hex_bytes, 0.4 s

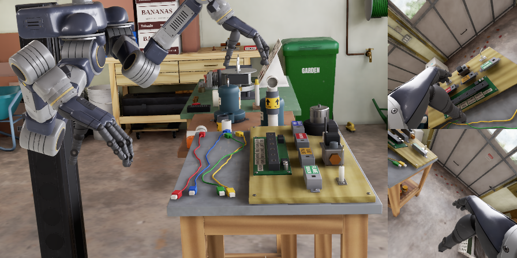R -211 334 1120, 0 100 0, 100 0 -10, 96, tips 15 -12 123, 21 106 124, 4 106 125, -13 107 122, -28 104 102. L 143 224 1676, 0 100 0, -100 0 10, 96, tips 15 12 123, 20 -106 124, 4 -95 125, -13 -100 123, -28 -103 103. Base. Camera 556, -1 24 97, 100 5 0

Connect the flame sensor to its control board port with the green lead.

8008008008008008000008008008008008008008008008008008008008008008008008008008008008004128008008007D88007FF81F9A55CA81BA1754384CAC85C8800800800
